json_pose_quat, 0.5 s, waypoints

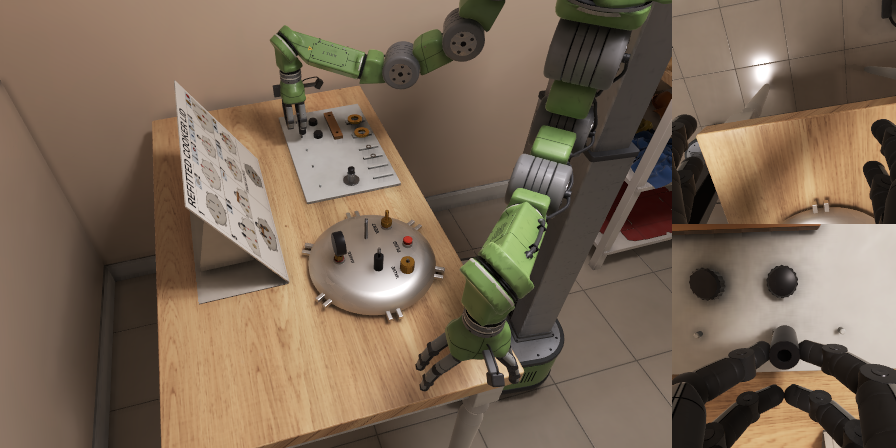R 563 -357 841, 1 0 -100, -10 99 0, 17, tips 18 -16 147, 18 17 147, -18 7 143, -18 -8 143. L 356 551 938, 0 -1 -100, 100 -8 0, 126, tips 18 74 147, 18 -74 147, -18 -74 147, -18 74 147. Base. Camera 613 937 1730, -8 -69 -72, -99 15 -3
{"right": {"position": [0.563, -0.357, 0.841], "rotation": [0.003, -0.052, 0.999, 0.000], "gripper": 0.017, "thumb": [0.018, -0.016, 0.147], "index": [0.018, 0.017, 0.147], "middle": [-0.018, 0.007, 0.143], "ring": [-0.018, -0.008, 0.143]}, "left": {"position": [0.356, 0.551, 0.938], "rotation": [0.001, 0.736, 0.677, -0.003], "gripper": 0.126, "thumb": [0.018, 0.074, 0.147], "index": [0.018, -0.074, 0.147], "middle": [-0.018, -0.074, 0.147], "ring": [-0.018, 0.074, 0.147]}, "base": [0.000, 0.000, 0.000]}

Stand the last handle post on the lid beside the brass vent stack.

{"right": {"position": [0.536, -0.229, 0.889], "rotation": [0.001, -0.052, 0.999, 0.000], "gripper": 0.002, "thumb": [0.018, -0.006, 0.143], "index": [0.018, 0.003, 0.141], "middle": [-0.018, 0.003, 0.142], "ring": [-0.018, -0.003, 0.142]}, "left": {"position": [0.356, 0.552, 0.938], "rotation": [0.002, 0.736, 0.677, -0.003]}}
